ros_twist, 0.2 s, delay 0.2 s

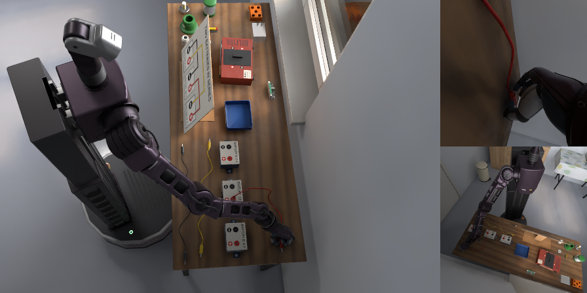R 452 -573 1, -20 -62 -76, 93 -36 5, 12, tips 13 22 90, 14 57 92, 5 37 63, -9 34 56, -18 32 50. Base. Camera 56 -622 1503, 22 31 -92, 90 -43 7

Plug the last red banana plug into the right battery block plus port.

twist: {linear: {x: 0.000, y: 0.000, z: 0.000}, angular: {x: 0.00, y: 0.00, z: 0.00}}
gripper: {position: 0.004}
thumb: {thumb_x: -0.001, thumb_y: 0.005, thumb_z: -0.002}
index: {index_x: 0.002, index_y: -0.018, index_z: 0.000}
middle: {middle_x: 0.000, middle_y: 0.000, middle_z: 0.000}
ring: {ring_x: 0.000, ring_y: 0.000, ring_z: 0.000}
little: {little_x: 0.000, little_y: 0.000, little_z: 0.000}
cmd_vel: {linear: {x: 0.000, y: 0.000}, angular: {z: 0.00}}
